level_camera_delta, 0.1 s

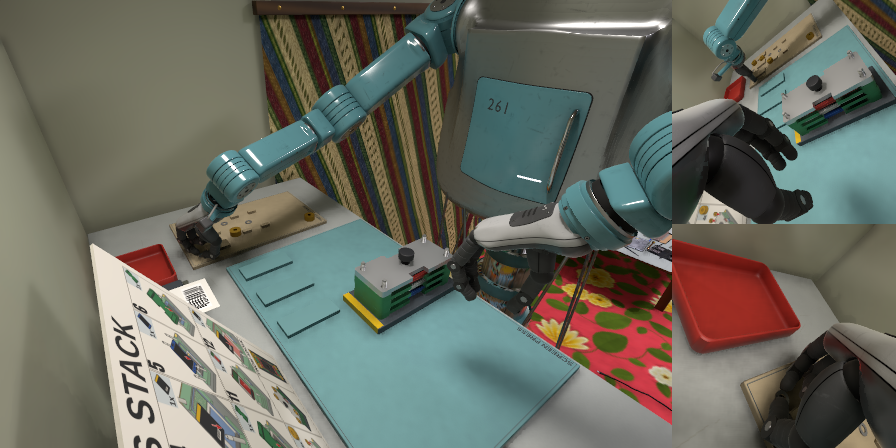R -278 438 591, 0 100 0, -91 0 42, 3, tips 17 33 106, 18 59 108, 6 44 67. L 190 292 318, 0 100 0, 82 0 -58, 33, tips 15 -23 125, 24 -71 126, 7 -71 125. Base. Camera 443, 0 52 86, 100 0 0

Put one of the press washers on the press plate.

R500501500500500500497t500504498i501496498m500500498 L500500500t500500500i500499500m500500500
